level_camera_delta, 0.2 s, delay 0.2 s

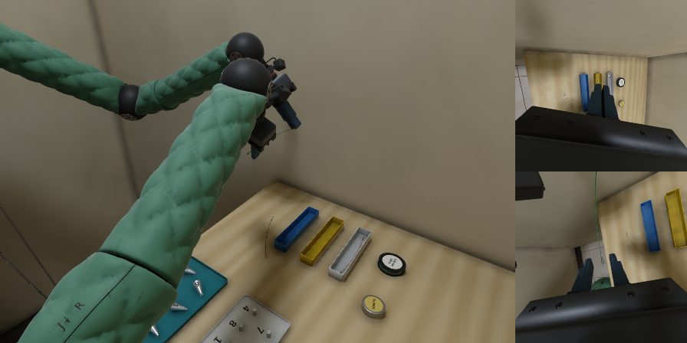R -19 310 644, 0 83 56, 76 37 -54, 30. L 94 292 753, 59 80 -9, 52 -47 -72, 2. Camera 566, 0 50 87, 100 0 0

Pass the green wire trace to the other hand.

R500510506500500500492 L500500500500500500498
